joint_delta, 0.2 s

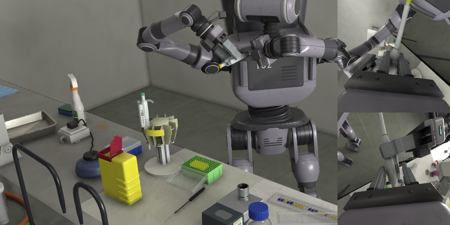R joints -32 122 69 101 -35 75 -83, 388 -187 380, 20 64 -74, 71 42 56, 45. L joints 105 -4 -79 51 -13 84 -154, 353 -150 379, -69 -66 -28, 13 27 -95, 23. Torso joints 390. Camera 2086 -325 912, -92 -6 -39, -2 99 -10

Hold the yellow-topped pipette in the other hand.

R501497500503500498501509 L499501500502501498501477
